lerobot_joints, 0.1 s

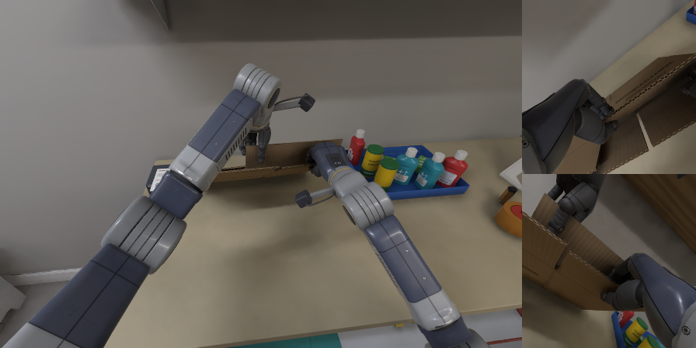R joints 47 39 -58 108 6 -50 26, 623 -202 211, 69 2 -73, 72 6 69, 0, tips 15 39 125, 21 53 125, 4 54 125, -13 53 122, -28 52 109. L joints -16 84 -37 43 20 -92 38, 651 -68 231, -6 0 -100, -100 0 6, 0, tips 16 -33 123, 20 -47 124, 3 -47 122, -12 -46 122, -27 -49 109. Torso joints 574. Base. Head -6 39. Camera 121 -11 597, 78 -9 -63, -11 -99 0
{"right_j1.pos": 47.5, "right_j2.pos": 39.3, "right_j3.pos": -57.8, "right_j4.pos": 107.9, "right_j5.pos": 6.5, "right_j6.pos": -49.5, "right_j7.pos": 26.2, "right_grip.pos": 0, "right_thumb_x.pos": 15.3, "right_thumb_y.pos": 39.5, "right_thumb_z.pos": 124.7, "right_index_x.pos": 21.0, "right_index_y.pos": 53.2, "right_index_z.pos": 125.3, "right_middle_x.pos": 3.9, "right_middle_y.pos": 54.0, "right_middle_z.pos": 125.4, "right_ring_x.pos": -12.7, "right_ring_y.pos": 53.4, "right_ring_z.pos": 121.9, "right_little_x.pos": -27.7, "right_little_y.pos": 52.0, "right_little_z.pos": 109.2, "left_j1.pos": -16.4, "left_j2.pos": 83.5, "left_j3.pos": -36.6, "left_j4.pos": 43.2, "left_j5.pos": 19.5, "left_j6.pos": -91.7, "left_j7.pos": 37.8, "left_grip.pos": 0, "left_thumb_x.pos": 16.0, "left_thumb_y.pos": -33.3, "left_thumb_z.pos": 122.9, "left_index_x.pos": 20.5, "left_index_y.pos": -46.8, "left_index_z.pos": 124.4, "left_middle_x.pos": 2.7, "left_middle_y.pos": -46.8, "left_middle_z.pos": 122.1, "left_ring_x.pos": -12.3, "left_ring_y.pos": -45.7, "left_ring_z.pos": 121.6, "left_little_x.pos": -27.4, "left_little_y.pos": -49.4, "left_little_z.pos": 109.2, "t1.pos": 574.4, "forward.pos": 0.0, "left.pos": 0.0, "turn_left.pos": 0.0, "pan.pos": -6.4, "tilt.pos": 38.5}

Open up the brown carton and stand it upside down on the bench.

{"right_j1.pos": 48.5, "right_j2.pos": 43.9, "right_j3.pos": -55.7, "right_j4.pos": 113.4, "right_j5.pos": 10.9, "right_j6.pos": -60.2, "right_j7.pos": 27.3, "right_grip.pos": 0, "right_thumb_x.pos": 20.3, "right_thumb_y.pos": 76.4, "right_thumb_z.pos": 102.7, "right_index_x.pos": 19.0, "right_index_y.pos": 33.3, "right_index_z.pos": 115.3, "right_middle_x.pos": 4.9, "right_middle_y.pos": 44.0, "right_middle_z.pos": 119.4, "right_ring_x.pos": -11.7, "right_ring_y.pos": 47.4, "right_ring_z.pos": 118.9, "right_little_x.pos": -27.5, "right_little_y.pos": 50.7, "right_little_z.pos": 108.8, "left_j1.pos": -18.8, "left_j2.pos": 86.9, "left_j3.pos": -35.4, "left_j4.pos": 42.0, "left_j5.pos": 20.9, "left_j6.pos": -97.1, "left_j7.pos": 38.4, "left_grip.pos": 0, "left_thumb_x.pos": 18.8, "left_thumb_y.pos": -64.9, "left_thumb_z.pos": 108.5, "left_index_x.pos": 18.5, "left_index_y.pos": -25.5, "left_index_z.pos": 113.2, "left_middle_x.pos": 4.4, "left_middle_y.pos": -40.5, "left_middle_z.pos": 118.1, "left_ring_x.pos": -12.2, "left_ring_y.pos": -43.6, "left_ring_z.pos": 120.4, "left_little_x.pos": -28.0, "left_little_y.pos": -49.0, "left_little_z.pos": 109.0, "t1.pos": 576.2, "forward.pos": -0.1, "left.pos": 0.0, "turn_left.pos": 0.0, "pan.pos": -6.4, "tilt.pos": 38.5}
